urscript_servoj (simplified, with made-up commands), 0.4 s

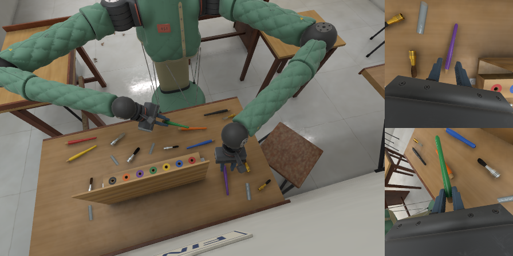R joints 94 63 -100 128 -73 46 4, 609 -141 73, 4 66 -75, 80 -47 -37, 16. L joints 99 31 -104 95 83 -70 53, 879 63 56, 27 -5 -96, -21 -98 0, 32. Torso joints 530. Base. Camera 1032 -122 807, -44 11 -89, 25 97 0
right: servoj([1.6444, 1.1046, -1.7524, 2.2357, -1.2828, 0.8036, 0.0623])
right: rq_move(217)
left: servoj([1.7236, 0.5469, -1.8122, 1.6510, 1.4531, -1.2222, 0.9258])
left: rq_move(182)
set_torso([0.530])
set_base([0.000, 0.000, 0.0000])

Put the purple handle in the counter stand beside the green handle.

right: servoj([1.6027, 1.1543, -1.7245, 2.2352, -1.2071, 0.6597, 0.2220])
right: rq_move(255)
